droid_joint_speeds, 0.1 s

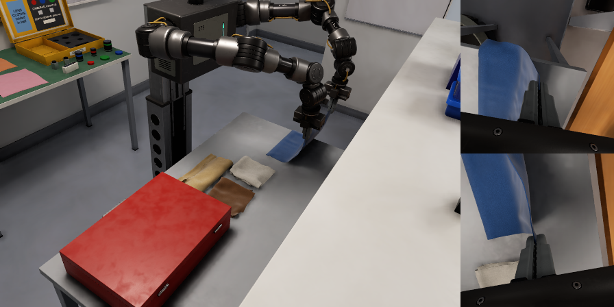R joints 98 -8 -121 58 -54 28 71, 609 39 165, -2 20 -98, 100 5 -1, 2. L joints 103 31 -124 81 -62 17 54, 595 308 165, -1 -6 -100, 100 5 -1, 2. Torso joints 794. Base. Camera 1027 -1113 941, -45 66 -60, 80 60 7

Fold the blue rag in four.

[-0.08, 0.01, -0.03, -0.10, 0.09, -0.04, -0.09, 1.00, -0.10, -0.07, -0.02, -0.18, 0.05, 0.02, -0.08, 0.98, 0.001, 0.000, 0.000, 0.00]
